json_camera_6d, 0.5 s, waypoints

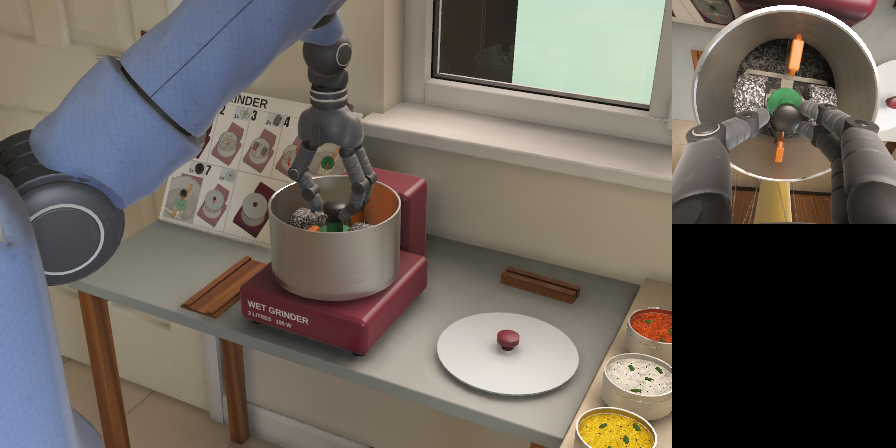R -6 -35 1502, 3 89 45, 90 17 -40, 38, tips 0 -31 176, 15 29 178, -15 29 178. Base. Camera 867, -2 -89 -46
{"arm": {"position": [-0.006, -0.035, 1.502], "rotation": [0.434, -0.414, 0.800, 0.900, 0.170, -0.400], "gripper": 0.038, "thumb": [0.000, -0.031, 0.176], "index": [0.015, 0.029, 0.178], "middle": [-0.015, 0.029, 0.178]}, "base": [0.000, 0.000, 0.000]}

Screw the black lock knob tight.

{"arm": {"position": [-0.006, -0.035, 1.501], "rotation": [-0.489, -0.381, 0.785, 0.872, -0.239, 0.427], "gripper": 0.029, "thumb": [0.000, -0.027, 0.176], "index": [0.015, 0.024, 0.178], "middle": [-0.015, 0.024, 0.178]}, "base": [0.000, 0.000, 0.000]}
